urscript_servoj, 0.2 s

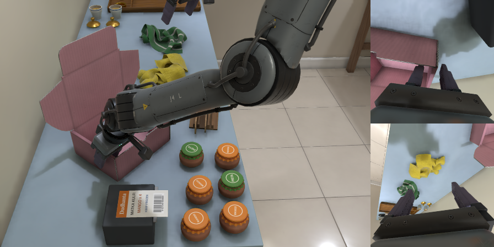R joints -19 35 -22 125 -4 -83 76, 349 -273 283, 35 -21 -91, 58 81 3, 94. L joints 14 20 -40 60 -22 -30 28, 481 160 68, 36 -23 -90, 53 85 0, 40. Torso joints 748. Base. Camera 203 832 754, 8 -77 -63, -99 -11 1
servoj([-0.3272, 0.6091, -0.3760, 2.1784, -0.0645, -1.4399, 1.3243]) # right
rq_move(0) # right
servoj([0.2490, 0.3412, -0.7057, 1.0545, -0.3874, -0.5301, 0.4811]) # left
rq_move(146) # left
set_torso([0.748])
set_base([0.000, 0.000, 0.0000])

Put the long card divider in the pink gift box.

servoj([0.2484, 0.3409, -0.7061, 1.0534, -0.3862, -0.5291, 0.4804]) # left
rq_move(254) # left
